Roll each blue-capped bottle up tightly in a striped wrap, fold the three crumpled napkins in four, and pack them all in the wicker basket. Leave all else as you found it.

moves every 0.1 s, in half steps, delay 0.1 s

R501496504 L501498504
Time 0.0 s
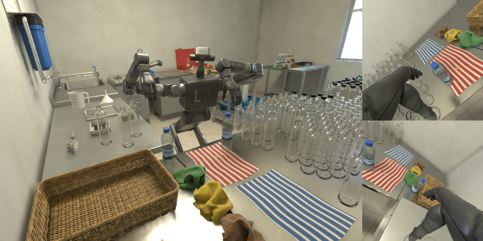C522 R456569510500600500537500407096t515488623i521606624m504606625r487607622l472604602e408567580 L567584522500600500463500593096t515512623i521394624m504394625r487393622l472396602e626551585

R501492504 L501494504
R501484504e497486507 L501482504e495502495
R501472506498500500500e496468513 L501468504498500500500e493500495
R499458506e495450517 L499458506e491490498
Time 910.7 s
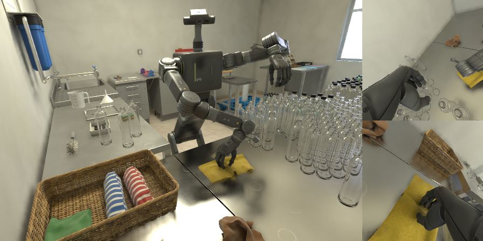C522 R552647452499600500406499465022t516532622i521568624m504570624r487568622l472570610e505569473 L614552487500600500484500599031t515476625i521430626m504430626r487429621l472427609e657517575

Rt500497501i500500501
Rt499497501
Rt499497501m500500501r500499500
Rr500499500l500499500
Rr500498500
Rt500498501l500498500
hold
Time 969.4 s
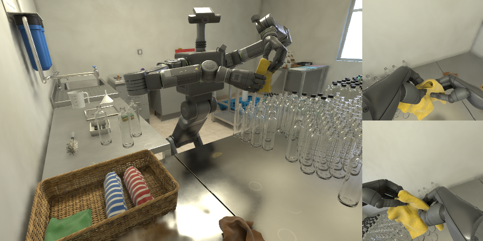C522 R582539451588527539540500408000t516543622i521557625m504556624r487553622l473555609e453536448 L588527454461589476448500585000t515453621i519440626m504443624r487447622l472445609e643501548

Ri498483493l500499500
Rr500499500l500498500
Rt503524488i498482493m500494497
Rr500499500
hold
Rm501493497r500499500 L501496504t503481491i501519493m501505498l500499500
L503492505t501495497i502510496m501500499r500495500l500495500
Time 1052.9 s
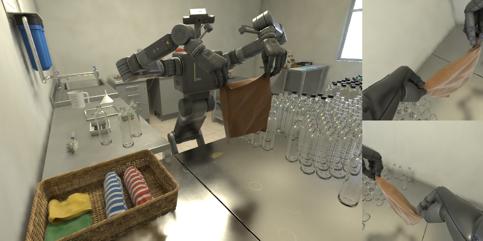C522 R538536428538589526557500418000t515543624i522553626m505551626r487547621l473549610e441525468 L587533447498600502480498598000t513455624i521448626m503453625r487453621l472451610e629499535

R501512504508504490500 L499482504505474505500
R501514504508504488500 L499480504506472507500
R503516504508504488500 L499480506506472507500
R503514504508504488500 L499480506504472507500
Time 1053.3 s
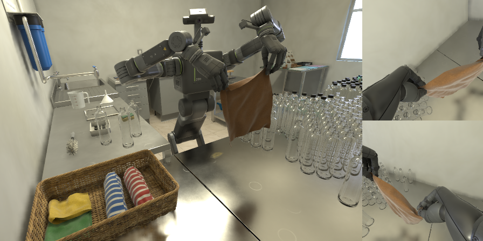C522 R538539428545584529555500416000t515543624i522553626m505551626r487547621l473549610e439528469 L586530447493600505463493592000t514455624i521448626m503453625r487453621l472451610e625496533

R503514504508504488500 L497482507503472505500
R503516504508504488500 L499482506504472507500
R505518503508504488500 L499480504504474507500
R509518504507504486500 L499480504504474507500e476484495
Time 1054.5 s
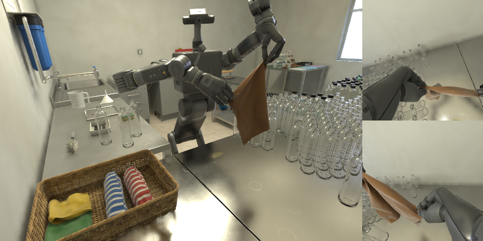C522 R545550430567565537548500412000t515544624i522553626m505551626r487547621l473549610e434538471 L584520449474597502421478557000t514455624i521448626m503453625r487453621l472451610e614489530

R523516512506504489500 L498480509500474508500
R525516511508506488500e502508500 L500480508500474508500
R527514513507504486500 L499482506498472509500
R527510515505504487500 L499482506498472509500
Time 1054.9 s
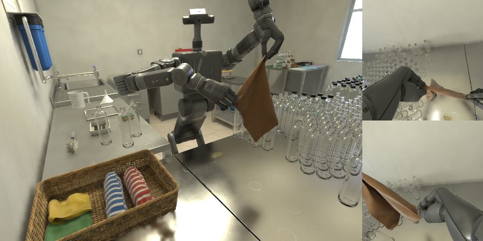C522 R550553431573557537545500411000t515544624i522552626m505551627r487547621l473549610e435541471 L583516450469595496413473542000t514455624i521448626m503453625r487453621l472451610e611488530

R527512515505504487500 L500482508498472509500
R527508513505504487500 L498480509498472509500
R527506513505504487500 L498480509496472509500
R527502515506504489500 L498478509496474509500e489486504
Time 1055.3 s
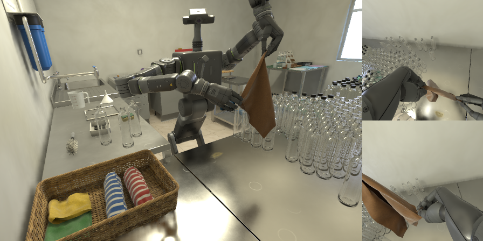C522 R555555434579548537543500410000t515544624i522552626m505551627r487547621l473549610e436544471 L582513450465593488408469524000t514455624i521448626m503453625r487453621l472451610e609486530

R526502515506504489500 L498480509495474507500
R526500515505506487500 L498480509495472507500
R526502515507506486500 L498480509495472507500
R526500515507504486500 L498478509495472507500
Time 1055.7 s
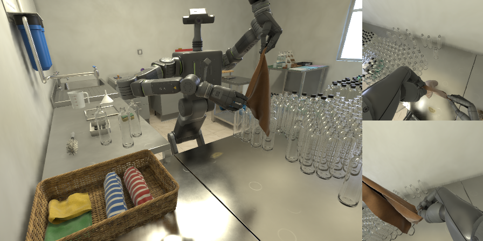C522 R561555436585539536540500408000t515544624i522552626m505551627r487547621l473549610e438546470 L581509450463590478407464508000t514455624i521448626m503453625r487453621l472451610e608484530

R526498515505504487500 L500480508495474507500
R524496516504504487500 L500482508495474507500
R521496514504504489500 L500482508493478506500
R516496511502502491500 L497484507495482505500
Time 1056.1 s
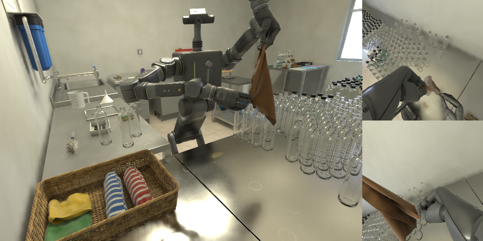C522 R566555438589530536537500407000t515544624i522552626m505551627r487547621l473549610e440549470 L581506451464588469409460492000t514454624i521447626m503453625r487453621l472451610e606483531

R512498510503502493500e506508499 L499488506496488503500
L499492506498492502500
R503500504
hold
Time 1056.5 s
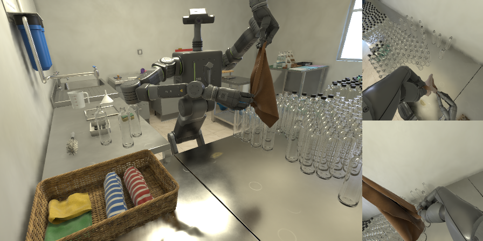C522 R568554440590525535536500407000t515544624i522552626m505551627r487547621l473549610e441551469 L580505451465586464410458486000t514454624i521447626m503453625r487453621l472451610e605482531

hold
hold
hold
hold
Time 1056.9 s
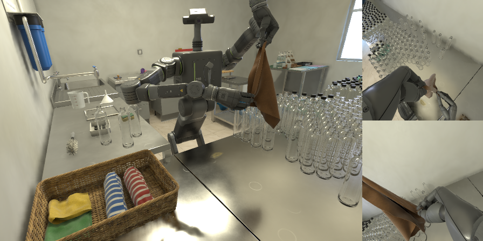C522 R568554440590525535536500407000t515544624i522552626m505551627r487547621l473549610e442551469 L580505451465586464410458486000t514454624i521447626m503453625r487453621l472451610e605482531

hold
hold
hold
hold
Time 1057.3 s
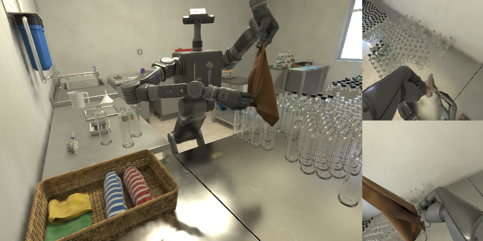C522 R568554440590525535536500407000t515544624i522552626m505551627r487547621l473549610e442551469 L580505451465586464410458486000t514454624i521447626m503453625r487453621l472451610e605482531

hold
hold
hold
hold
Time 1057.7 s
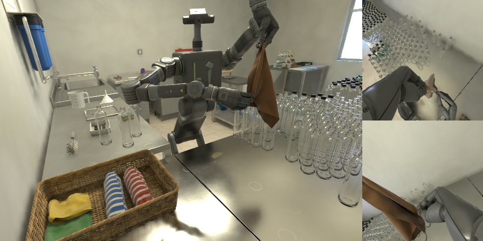C522 R568554440590525535536500407000t515544624i522552626m505551627r487547621l473549610e442551469 L580505451465586464410458486000t514454624i521447626m503453625r487453621l472451610e605482531

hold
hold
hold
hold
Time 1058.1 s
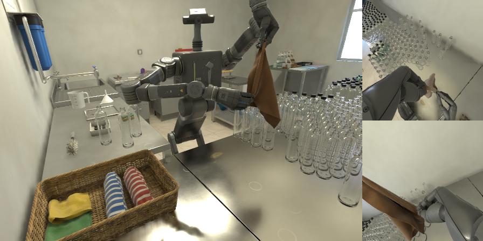C522 R568554440590525535536500407000t515544624i522552626m505551627r487547621l473549610e442551469 L580505451465586464410458486000t514454624i521447626m503453625r487453621l472451610e605482531

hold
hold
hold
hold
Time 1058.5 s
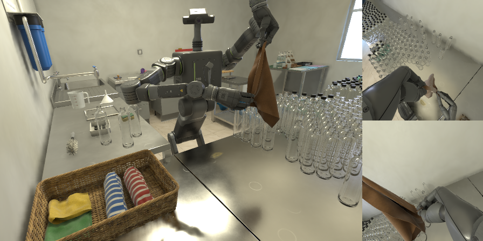C522 R568554440590525535536500407000t515544624i522552626m505551627r487547621l473549610e442551469 L580505451465586464410458486000t514454624i521447626m503453625r487453621l472451610e605482531

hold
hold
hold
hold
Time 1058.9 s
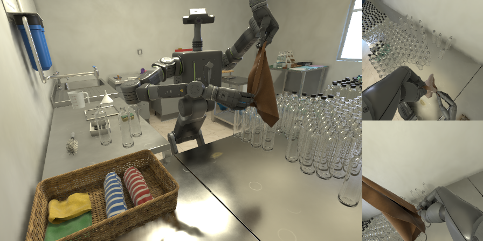C522 R568554440590525535536500407000t515544624i522552626m505551627r487547621l473549610e442551469 L580505451465586464410458486000t514454624i521447626m503453625r487453621l472451610e605482531

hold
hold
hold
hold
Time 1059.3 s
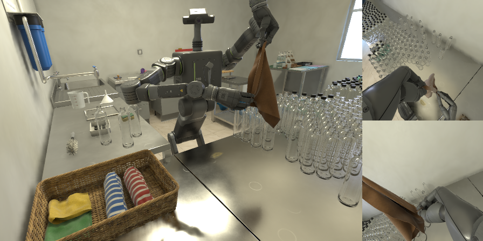C522 R568554440590525535536500407000t515544624i522552626m505551627r487547621l473549610e442551469 L580505451465586464410458486000t514454624i521447626m503453625r487453621l472451610e605482531

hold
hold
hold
Rt504526487i497482492m500492495r500502501l499502500
Rt502508495i498496497m499503498r499511501l499507500
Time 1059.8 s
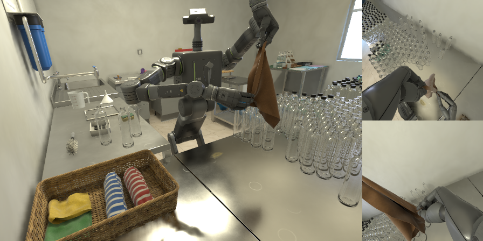C522 R568554440590525535536500407000t515544624i522552626m505551627r487547621l473549610e442551469 L580505451465586464410458486000t514454624i521447626m503453625r487453621l472451610e605482531

Rt500488500i499511500m499514499r499516501l499519501
Rt500480501i499516500m500520501r500517500l500520500
Rt501478501i499516499m500516499r501510499l501512499
Rt500488500i500509499m500507499r501508499l501506499
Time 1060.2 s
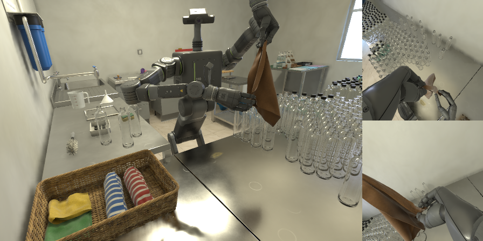C522 R568555439590525535536500407022t515530624i521565626m504568626r487564622l472568610e441551469 L580504451465586464410458486000t514454624i521447626m503453625r487453621l472451610e605482531

Rt500497500m500500499l500503500
Rl500503500
R501496504i500499500
hold
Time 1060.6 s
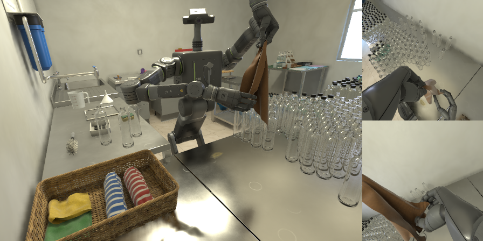C522 R568554439590526535536500407032t515523624i521571625m504570625r488570621l472572609e441551469 L580504451465586464410458486000t514454624i521447626m503453625r487453621l472451610e605482531

hold
hold
hold
hold
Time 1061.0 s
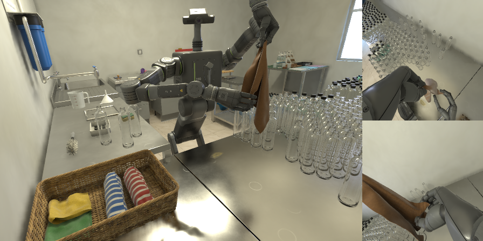C522 R568554439590526535536500407032t515523624i521570625m504570625r488570621l472573609e441551469 L580504451465586464410458486000t514454624i521447626m503453625r487453621l472451610e605482531

hold
hold
hold
hold
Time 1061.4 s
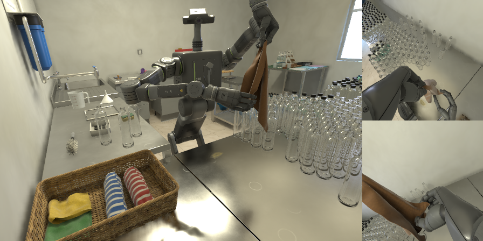C522 R568554439590526535536500407032t515523624i521570625m504570625r488570621l472573609e441551469 L580504451465586464410458486000t514454624i521447626m503453625r487453621l472451610e605482531

hold
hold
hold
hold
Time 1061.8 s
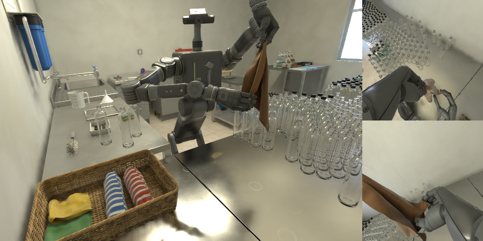C522 R568554439590526535536500407032t515523624i521570625m504570625r488570621l472573609e441551469 L580504451465586464410458486000t514454624i521447626m503453625r487453621l472451610e605482531

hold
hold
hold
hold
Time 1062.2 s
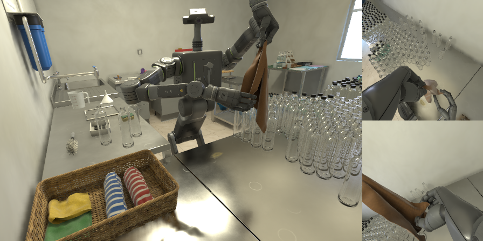C522 R568554439590526535536500407032t515523624i521570625m504570625r488570621l472573609e441551469 L580504451465586464410458486000t514454624i521447626m503453625r487453621l472451610e605482531

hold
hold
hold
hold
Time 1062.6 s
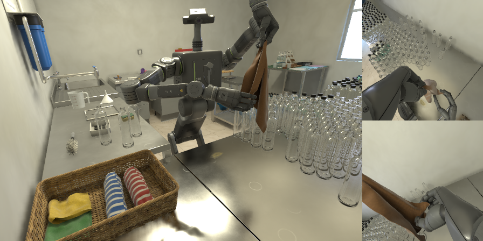C522 R568554439590526535536500407032t515523624i521570625m504570625r488570621l472573609e441551469 L580504451465586464410458486000t514454624i521447626m503453625r487453621l472451610e605482531

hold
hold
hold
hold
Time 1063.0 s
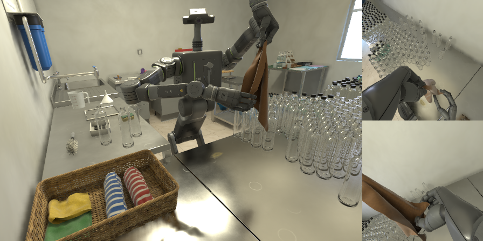C522 R568554439590526535536500407032t515523624i521570625m504570625r488570621l472573609e441551469 L580504451465586464410458486000t514454624i521447626m503453625r487453621l472451610e605482531

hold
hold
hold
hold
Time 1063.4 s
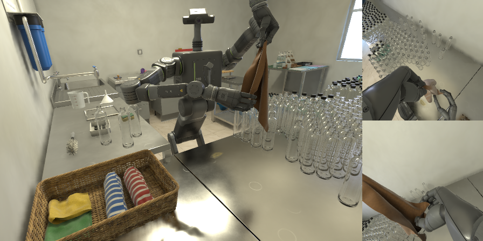C522 R568554439590526535536500407032t515523624i521570625m504570625r488570621l472573609e441551469 L580504451465586464410458486000t514454624i521447626m503453625r487453621l472451610e605482531

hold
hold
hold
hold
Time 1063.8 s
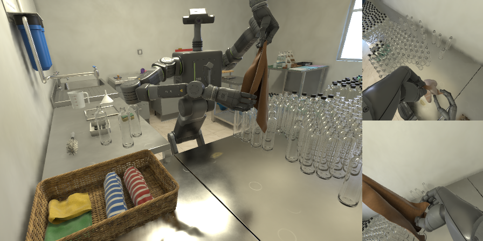C522 R568554439590526535536500407032t515523624i521570625m504570625r488570621l472573609e441551469 L580504451465586464410458486000t514454624i521447626m503453625r487453621l472451610e605482531

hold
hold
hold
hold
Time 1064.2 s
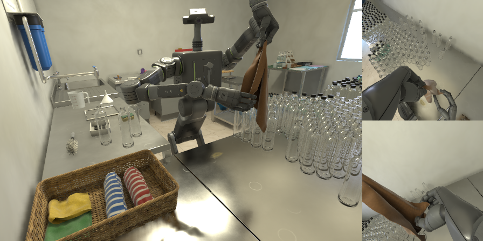C522 R568554439590526535536500407032t515523624i521570625m504570625r488570621l472573609e441551469 L580504451465586464410458486000t514454624i521447626m503453625r487453621l472451610e605482531

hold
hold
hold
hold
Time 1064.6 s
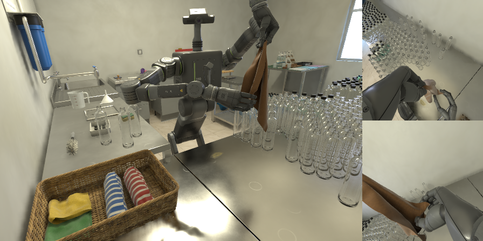C522 R568554439590526535536500407032t515523624i521570625m504570625r488570621l472573609e441551469 L580504451465586464410458486000t514454624i521447626m503453625r487453621l472451610e605482531

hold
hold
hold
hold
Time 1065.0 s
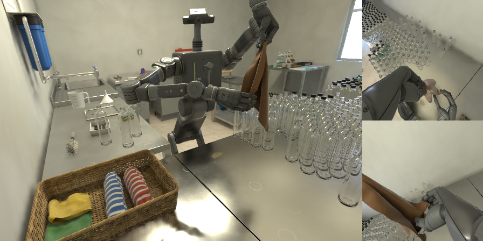C522 R568554439590526535536500407032t515523624i521570625m504570625r488570621l472573609e441551469 L580504451465586464410458486000t514454624i521447626m503453625r487453621l472451610e605482531

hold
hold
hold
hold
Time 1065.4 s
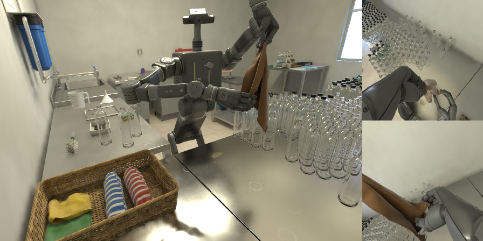C522 R568554439590526535536500407032t515523624i521570625m504570625r488570621l472573609e441551469 L580504451465586464410458486000t514454624i521447626m503453625r487453621l472451610e605482531

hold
R503498504500496500500
R503498504502492500500
R502498502506488501500
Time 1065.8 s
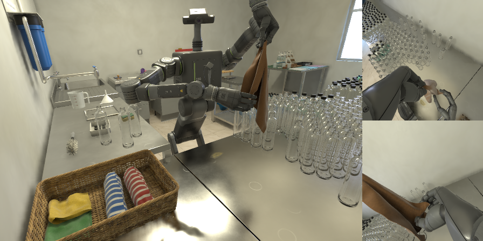C522 R568554440590525537538500407032t515523624i521570625m504570625r488570621l472573609e441550469 L580504451465586464410458486000t514454624i521447626m503453625r487453621l472451610e605482531

R500498500508486498500e503486495
R502496500508484498500
R502496500510482498500
R502496502510480498500
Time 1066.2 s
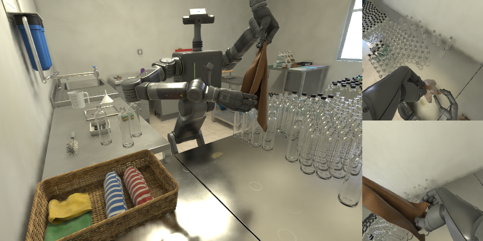C522 R568554439586523546547505412031t515523624i521570625m504570625r488570621l472573609e442548468 L580504451465586464410458486000t514454624i521447626m503453625r487453621l472451610e605482531

R502496502509478496500
R504496501509478496500
R504496501512478498500
R502496502510480498500
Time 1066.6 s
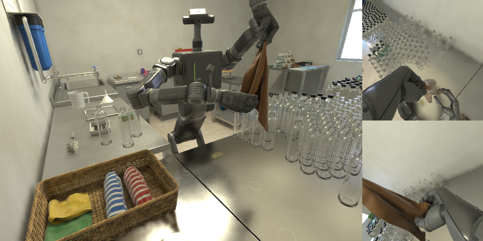C522 R568554439578517560560510420031t515523624i521570625m504570625r488570621l472573609e447556468 L580504451465586464410458486000t514454624i521447626m503453625r487453621l472451610e605482531

R502496502510480498500
R502496502510480498500
R504496501512480498500
R504496501510480498500
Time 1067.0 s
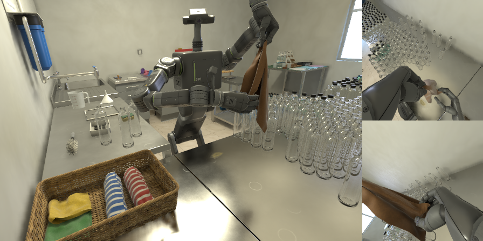C522 R568553439569511572570515430031t515523624i521570625m504570625r488570621l472573609e454560467 L580504451465586464410458486000t514454624i521447626m503453625r487453621l472451610e605482531

R504498501510480498500
R504496501510480498500
R504496501510480498500e539494490
R502496502510482498500
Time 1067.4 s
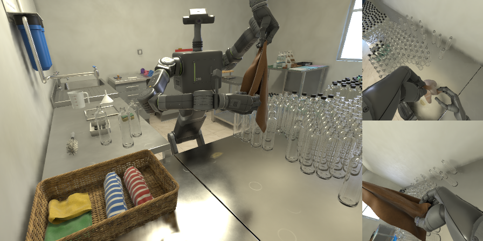C522 R568553439558504581579518442031t515523624i521570625m504570625r488570621l472573609e461561466 L580504451465586464410458486000t514454624i521447626m503453625r487453621l472451610e605482531

R502498502508484498500
R502498502506486499500
R503496504504490497500
hold
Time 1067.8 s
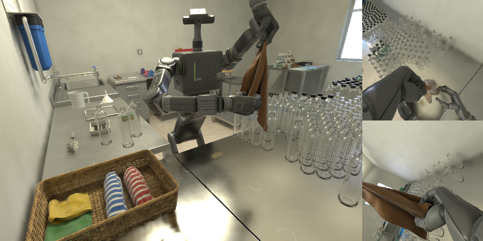C522 R568552439549499587586520452031t515523624i521570625m504570625r488570621l472573609e468560464 L580504451465586464410458486000t514454624i521447626m503453625r487453621l472451610e605482531

R501498504502498500500
hold
hold
hold
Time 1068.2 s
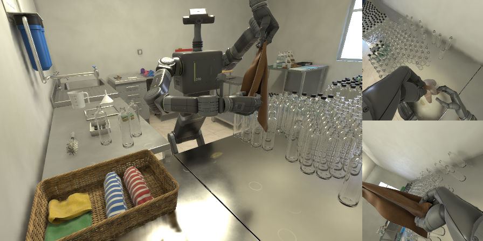C522 R568552439548498588586520454031t515523624i521570625m504570625r488570621l472573609e469560464 L580504451465586464410458486000t514454624i521447626m503453625r487453621l472451610e605482531

hold
hold
R503498504
hold
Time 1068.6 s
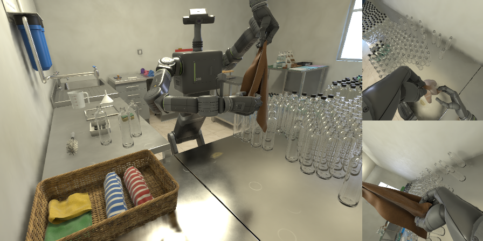C522 R568552439548498588586520454031t515523624i521570625m504570625r488570621l472573609e469560464 L580504451465586464410458486000t514454624i521447626m503453625r487453621l472451610e605482531

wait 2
R502494502t500503500r500496500l500495500
R502492502t501508499i500497500m500499500r500495500l500494500
R502490502t500501500i500499500r500498500l500497500
R500492502t500508498i500496499m500497499r500497500l500497500
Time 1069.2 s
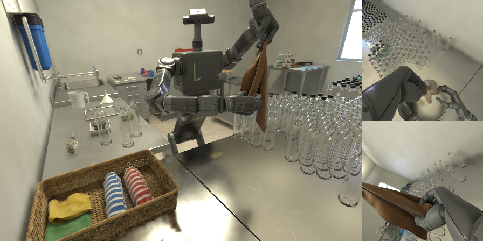C522 R568552439548498588586520454028t515527624i521569625m504570625r488567621l472569609e470560464 L580504451465586464410458486000t514454624i521447626m503453625r487453621l472451610e605482531

Rt499499500i500499500m500498500r500501500l500501500
Rt500504499i500499500m500499500r500498500l500498500
Rt501509498i500496499m500498500
Rt500497501i500500501m500499501r500502500l500502500
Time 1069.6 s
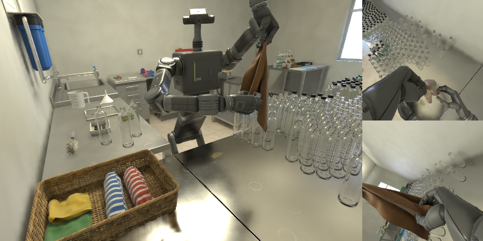C522 R568551439548498588586520454022t515530623i521567625m504567625r488566621l472567609e470559464 L580504451465586464410458486000t514454624i521447626m503453625r487453621l472451610e605482531

hold
Rt499495502r500499500l500497500
Rt500503501i500494500m500494500r500496500l500495500
Rt500505500l500495500
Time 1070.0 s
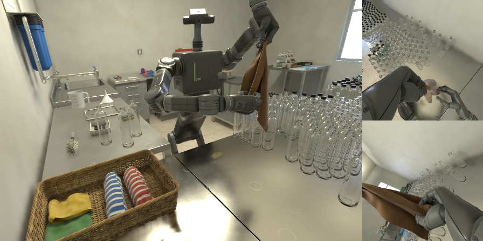C522 R568551439548498588586520454023t515528624i521567626m504567626r488567621l472568609e470559464 L580504451465586464410458486000t514454624i521447626m503453625r487453621l472451610e605482531

Rt500506500i500493500m500494500r500496500l500494500
Rt500506500i500494500m500494500r500496500l500494500
Rt500505500i500494500m500494500r500496500l500494500
Rt500506499i500493499m500494499r500496500l500494500
